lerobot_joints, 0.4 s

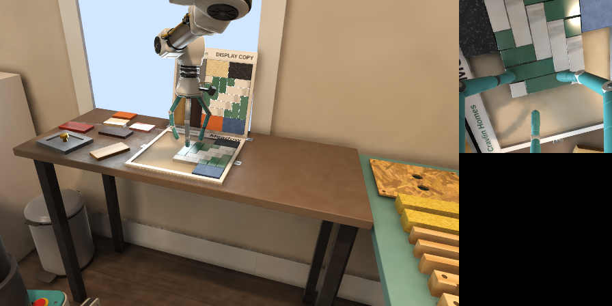R joints 48 81 -76 111 76 -71 -90, 387 -484 45, -10 2 -99, -52 85 7, 76, tips 0 -43 200, 38 22 199, -39 22 199. Torso joints 461. Base. Camera -523 -582 477, 88 -4 -47, -2 -100 5
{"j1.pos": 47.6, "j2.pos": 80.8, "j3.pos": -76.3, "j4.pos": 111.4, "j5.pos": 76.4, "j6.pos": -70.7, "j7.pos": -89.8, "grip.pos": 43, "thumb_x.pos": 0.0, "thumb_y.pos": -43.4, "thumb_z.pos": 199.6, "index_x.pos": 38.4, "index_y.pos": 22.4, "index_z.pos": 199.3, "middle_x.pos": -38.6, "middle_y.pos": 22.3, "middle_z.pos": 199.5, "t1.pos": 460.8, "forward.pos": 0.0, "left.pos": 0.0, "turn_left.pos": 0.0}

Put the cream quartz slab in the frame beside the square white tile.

{"j1.pos": 46.4, "j2.pos": 79.9, "j3.pos": -76.4, "j4.pos": 114.8, "j5.pos": 69.1, "j6.pos": -73.5, "j7.pos": -65.2, "grip.pos": 35, "thumb_x.pos": 0.0, "thumb_y.pos": -36.4, "thumb_z.pos": 199.5, "index_x.pos": 31.8, "index_y.pos": 17.9, "index_z.pos": 198.8, "middle_x.pos": -31.5, "middle_y.pos": 18.2, "middle_z.pos": 199.0, "t1.pos": 460.8, "forward.pos": 0.0, "left.pos": 0.1, "turn_left.pos": 0.0}
